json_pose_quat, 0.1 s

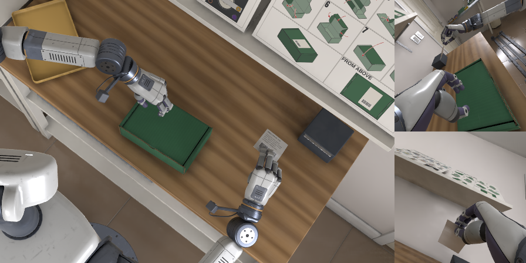R 577 -294 1034, 90 30 -31, 32 1 95, 0, tips 15 43 124, 23 55 125, 6 53 125, -10 43 56, -22 42 51. L 504 40 1002, 2 -10 -100, -24 97 -10, 36, tips 15 -21 124, 23 -72 125, 6 -73 126, -10 -40 66, -21 -39 60. Base. Camera 64 -320 2385, 31 15 -94, 60 -80 7
{"right": {"position": [0.577, -0.294, 1.034], "rotation": [0.320, 0.503, 0.633, 0.494], "gripper": 0.000, "thumb": [0.015, 0.043, 0.124], "index": [0.023, 0.055, 0.125], "middle": [0.006, 0.053, 0.125], "ring": [-0.010, 0.043, 0.056], "little": [-0.022, 0.042, 0.051]}, "left": {"position": [0.504, 0.040, 1.002], "rotation": [0.004, -0.122, 0.991, -0.050], "gripper": 0.036, "thumb": [0.015, -0.021, 0.124], "index": [0.023, -0.072, 0.125], "middle": [0.006, -0.073, 0.126], "ring": [-0.010, -0.040, 0.066], "little": [-0.021, -0.039, 0.060]}, "base": [0.000, 0.000, 0.000]}

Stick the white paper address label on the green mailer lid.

{"right": {"position": [0.533, -0.258, 1.033], "rotation": [0.314, 0.501, 0.622, 0.513], "thumb": [0.016, 0.053, 0.121], "index": [0.023, 0.050, 0.123], "middle": [0.006, 0.047, 0.123], "ring": [-0.011, 0.043, 0.056]}, "left": {"index": [0.023, -0.073, 0.125]}}
